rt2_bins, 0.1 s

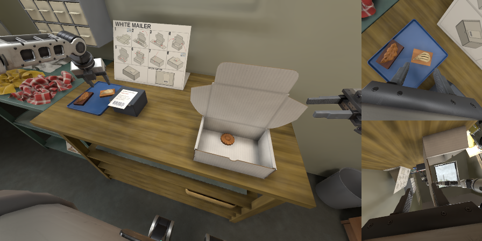R 531 -277 169, -4 97 -26, -100 -4 0, 50. L 542 543 93, 31 20 -93, 54 -84 0, 61. Base. Head 17 48. Camera 115 23 455, 64 19 -74, 29 -96 0

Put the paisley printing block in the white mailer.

0 128 128 128 128 128 128 140 131 130 122 128 128 128 113 128 128 128 128 128
